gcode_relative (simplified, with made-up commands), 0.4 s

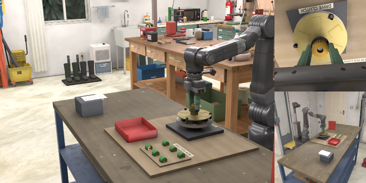R 466 23 1212, 0 0 -100, -3 100 0, 38. Base. Camera 1196 1336 1705, -32 -91 -27, -94 34 -3

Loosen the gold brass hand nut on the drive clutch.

G91 G1 X0.0 Y0.0 Z0.0 A0.0 B0.0 C0.0 S53.4
